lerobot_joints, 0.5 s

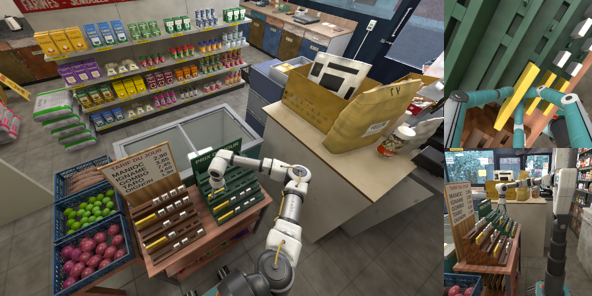R joints 78 62 -86 102 -99 82 41, 493 -277 176, 6 1 -100, -100 0 -6, 10, tips 0 -13 200, 8 7 201, -9 6 201. Torso joints 458. Base. Camera 46 -51 1180, 56 -33 -76, -51 -86 0
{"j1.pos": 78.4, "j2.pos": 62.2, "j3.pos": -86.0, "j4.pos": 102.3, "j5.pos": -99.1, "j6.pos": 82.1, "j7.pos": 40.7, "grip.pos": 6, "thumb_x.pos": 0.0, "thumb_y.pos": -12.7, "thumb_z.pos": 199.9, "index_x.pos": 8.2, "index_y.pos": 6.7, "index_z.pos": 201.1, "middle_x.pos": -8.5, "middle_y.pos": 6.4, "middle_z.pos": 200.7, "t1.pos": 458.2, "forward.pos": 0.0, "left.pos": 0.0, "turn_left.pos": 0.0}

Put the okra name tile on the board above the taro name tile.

{"j1.pos": 76.8, "j2.pos": 62.1, "j3.pos": -86.5, "j4.pos": 101.8, "j5.pos": -100.3, "j6.pos": 80.4, "j7.pos": 40.6, "grip.pos": 0, "thumb_x.pos": 0.0, "thumb_y.pos": 3.6, "thumb_z.pos": 194.3, "index_x.pos": -4.0, "index_y.pos": -5.2, "index_z.pos": 195.2, "middle_x.pos": 2.5, "middle_y.pos": -5.4, "middle_z.pos": 195.3, "t1.pos": 458.2, "forward.pos": 0.1, "left.pos": 0.0, "turn_left.pos": 0.0}
